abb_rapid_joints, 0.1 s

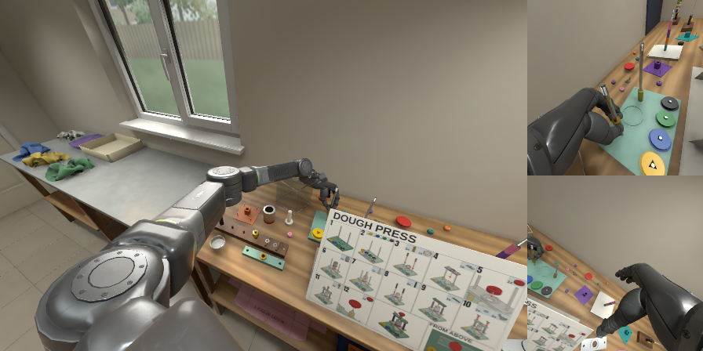R joints 114 31 -77 67 -95 86 -158, 587 -177 498, 0 0 -100, 96 26 0, 96, tips 15 -12 123, 21 106 124, 4 106 125, -13 107 122, -28 104 102. L joints 71 33 -79 53 111 -46 -14, 632 173 106, -15 -40 -90, -91 42 -3, 9, tips 15 -34 124, 24 -56 125, 6 -59 124, -10 -43 56, -22 -42 51. Torso joints 357. Base. Head 40 36. Camera 64 56 645, 61 52 -59, 64 -77 -1
T_ROB_R: MoveAbsJ [113.6,30.7,-76.8,66.6,-95.4,86.4,-158.1], vmax, fine, tool0;
T_ROB_R: g_MoveTo 96.0;
T_ROB_R: Set_thumb [14.9,-12.0,123.1];
T_ROB_R: Set_index [21.1,105.7,124.2];
T_ROB_R: Set_middle [4.0,106.3,125.3];
T_ROB_R: Set_ring [-12.5,106.7,121.6];
T_ROB_R: Set_little [-28.1,104.4,102.2];
T_ROB_L: MoveAbsJ [71.2,33.2,-79.1,52.9,110.8,-45.7,-13.7], vmax, fine, tool0;
T_ROB_L: g_MoveTo 8.7;
T_ROB_L: Set_thumb [15.0,-33.6,123.8];
T_ROB_L: Set_index [23.6,-55.7,124.9];
T_ROB_L: Set_middle [5.7,-58.9,124.4];
T_ROB_L: Set_ring [-10.1,-42.6,55.8];
T_ROB_L: Set_little [-21.9,-41.8,50.8];
Set_torso [357.4];
Set_base [0.0,0.0,0.0];
Set_head [40.0,36.1];

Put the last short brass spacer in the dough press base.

T_ROB_L: MoveAbsJ [67.8,31.1,-77.4,48.8,111.4,-44.7,-18.0], vmax, fine, tool0;
T_ROB_L: g_MoveTo 0.0;
T_ROB_L: Set_thumb [16.5,-48.8,118.7];
T_ROB_L: Set_index [21.8,-48.2,122.0];
T_ROB_L: Set_middle [5.6,-50.4,121.0];
T_ROB_L: Set_ring [-10.7,-42.1,56.4];
T_ROB_L: Set_little [-21.2,-41.0,51.6];
Set_head [39.9,36.1];
